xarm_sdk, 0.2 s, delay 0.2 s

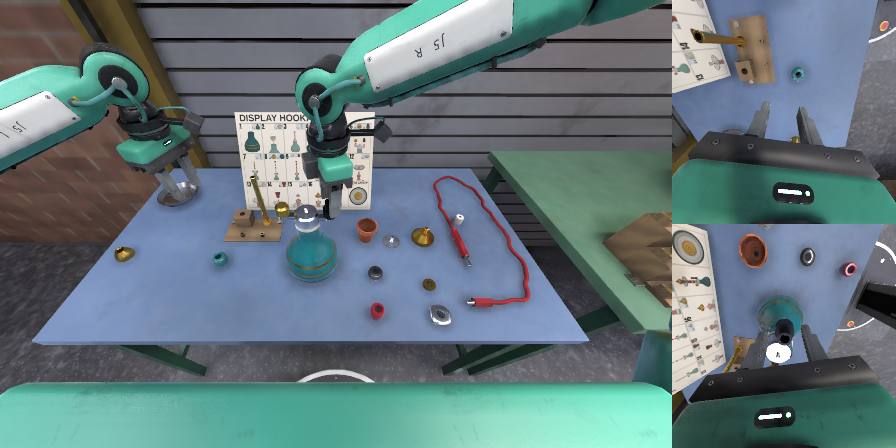R 477 13 227, 0 0 -100, -94 -33 0, 50. L 517 326 233, 0 0 -100, -96 29 0, 40. Base. Head 0 48. Camera 134 2 543, 67 0 -75, 0 -100 0
right.set_servo_cartesian([477.3, 13.5, 226.7, 179.9, 0.0, -70.6])
right.set_gripper_position(386)
left.set_servo_cartesian([516.6, 325.6, 233.3, 179.8, -0.3, -106.9])
left.set_gripper_position(308)
base.move(0.0, 0.0, 0.0)
head.move(0.0, 48.0)

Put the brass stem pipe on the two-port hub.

right.set_servo_cartesian([472.1, -1.9, 260.2, 180.3, -6.7, -53.1])
right.set_gripper_position(601)
left.set_servo_cartesian([544.1, 297.2, 230.1, 180.0, -0.3, -77.5])
base.move(-0.1, 0.1, 0.0)
